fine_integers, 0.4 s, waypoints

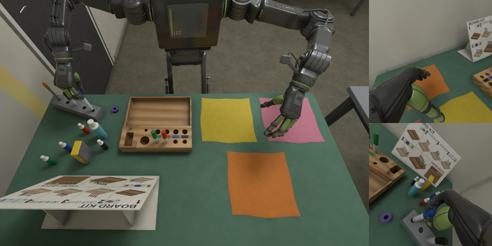R 330 -478 161, 3 0 -100, 100 -6 3, 10, tips 15 33 124, 24 57 125, 6 60 125, -10 41 57, -22 41 51. L 522 256 204, -5 -46 -89, -99 11 0, 96, tips 15 12 123, 21 -106 124, 4 -106 125, -13 -107 122, -28 -104 102. Base. Camera 858 -33 760, -51 0 -86, 4 100 -2
33034,-47787,16133,22732,21336,286,966,1533,3341,12445,2366,5652,12536,573,5963,12541,-960,4102,5682,-2161,4074,5121,52169,25625,20385,18296,-20546,4497,9600,1507,1197,12309,2110,-10565,12424,398,-10618,12530,-1255,-10691,12154,-2814,-10436,10223,0,0,0

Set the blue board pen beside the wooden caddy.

33012,-47775,22218,22738,21356,288,0,1533,4741,11945,2206,4902,12254,535,5205,12153,-1057,4343,5549,-2176,4220,5089,52169,25629,20383,18294,-20544,4496,9600,1504,1196,12310,2112,-10563,12425,398,-10617,12531,-1257,-10692,12153,-2816,-10435,10223,1,20,3
